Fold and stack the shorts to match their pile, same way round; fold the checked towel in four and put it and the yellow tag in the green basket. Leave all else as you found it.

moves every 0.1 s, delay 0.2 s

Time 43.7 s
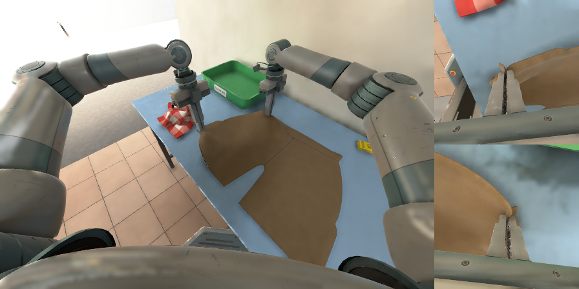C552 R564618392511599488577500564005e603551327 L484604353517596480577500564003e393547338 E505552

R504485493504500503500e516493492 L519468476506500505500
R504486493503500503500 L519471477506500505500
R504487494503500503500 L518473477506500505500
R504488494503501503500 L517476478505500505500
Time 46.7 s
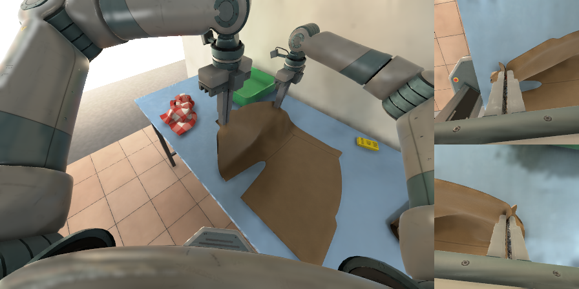C552 R570606391500600499577501564005e617547320 L504578336500600500577500564003e421521344 E505552

R507499515 L507500515 B486506500
R506498514501500499500 L506499514 B487505500
R506498512 L506499512 B489504500
R506499510 L505499510 B490503500
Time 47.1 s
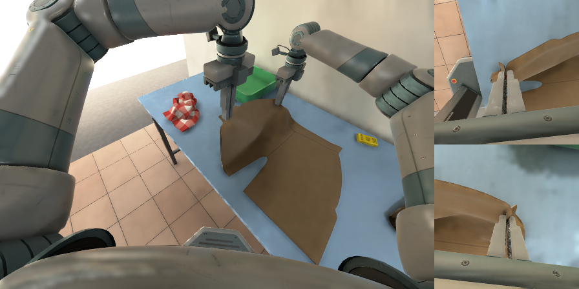C552 R573606396500600499577501564005e613547322 L507578341500600500577500564003e423521344 E505552

R504499509 L504499508 B492503500
R502499506 L502499505 B495502500
hold
L500499501
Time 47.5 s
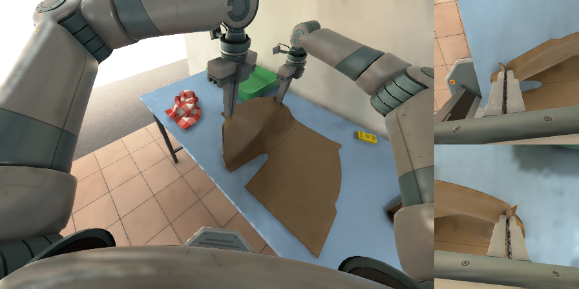C552 R575606401500600500577500564005e611547324 L509579345500600500577500564003e425522345 E505552

hold
L500499499
R500498498
hold
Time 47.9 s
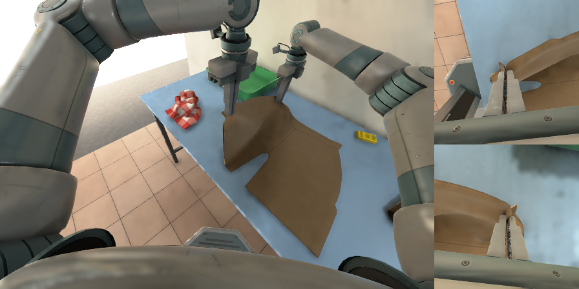C552 R575606401500600500577500564005e610547323 L509579346500600500577500564003e425522344 E505552

hold
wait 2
B497497500
B489489500
B480480500
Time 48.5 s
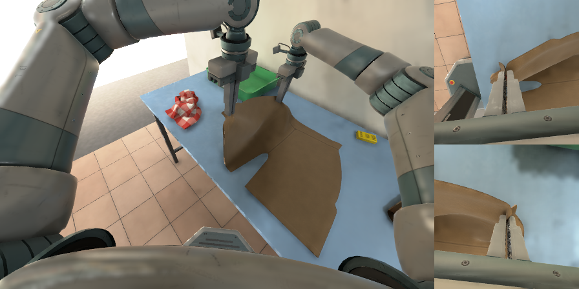C552 R575606401500600500577500564005e610547323 L509579346500600500577500564003e425522345 E505552

B471472500
B464465500
B458459500
B455455500
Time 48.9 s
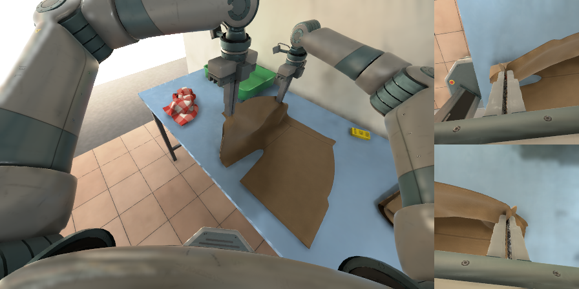C552 R575606400501600500577499564005e611546322 L509579345500600500577500564003e426522343 E505552

B453453500
B454454500
B455456500
B459459500
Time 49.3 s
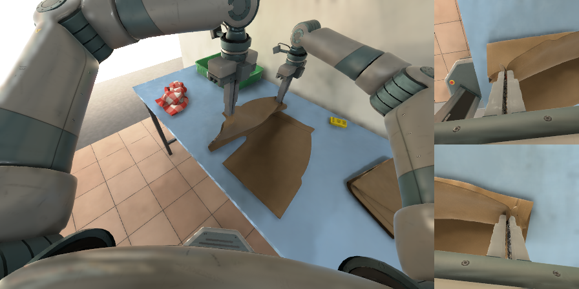C552 R575606401500600500577500564005e610547323 L509578346500600500577500564003e425522344 E505552

B464464500
B471472500
B479480499
B489489500
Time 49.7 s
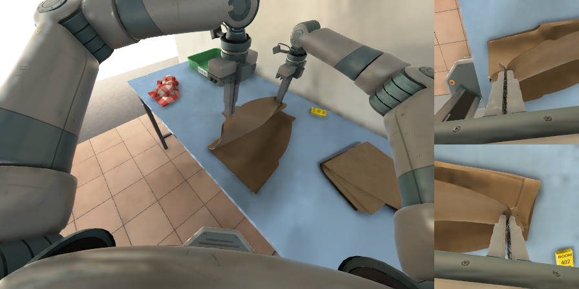C552 R575606402500600500577500564005e609547324 L509578346500600500577500564003e425522345 E505552

hold
hold
hold
hold
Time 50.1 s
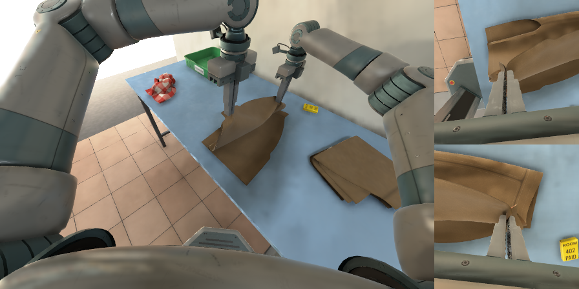C552 R574606402500600500577500564005e609547325 L509578347500600500577500564003e424522345 E505552

hold
hold
hold
hold
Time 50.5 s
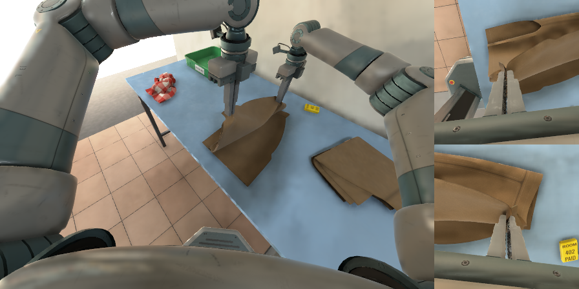C552 R575606401500600500577500564005e610547323 L509578346500600500577500564003e425522345 E505552

hold
hold
hold
hold
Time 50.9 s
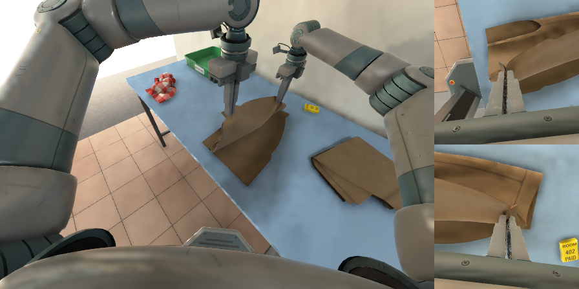C552 R575606401500600500577500564005e610547323 L509579346500600500577500564003e425522344 E505552

hold
R498499500502500501500 L498499500502500501500
R497499502503500503500 L497499502503500503500
R496499503505500505500 L496499503506500505500
R495499505507500506500 L496498504507500506500
R494499506509500507500 L495499505508500507500
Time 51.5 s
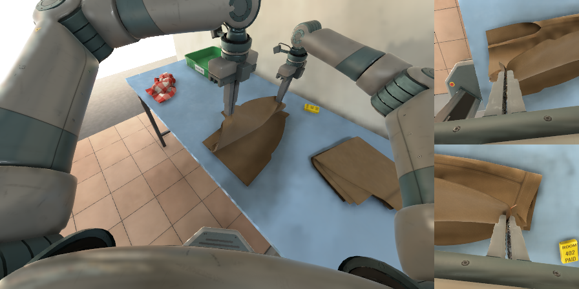C552 R575606402499600502577500564005e611547323 L509579347498600502577500564003e426521344 E505552

R494499507510500508500 L494498506509500508500
R493499507510500509500 L493498506510500508500e512480495
R492499507510500509500 L493498506511500508500e513473492
R492498507510500509500 L493497506511500508500e514474492
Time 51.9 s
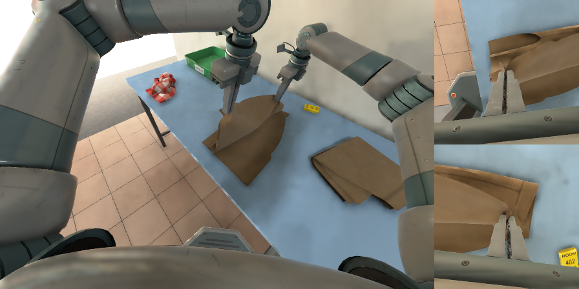C552 R573606404490599512577499564005e616549320 L507578349490599512577500564003e429518344 E505552

R493498507510500509500 L493497506510499508500e514481494
R493498507510500508500 L494497506509500508500e515484494
R494499506509500507500 L494498506508500507500e514485494
R495498505507500506500 L495498505507500506500e512483493
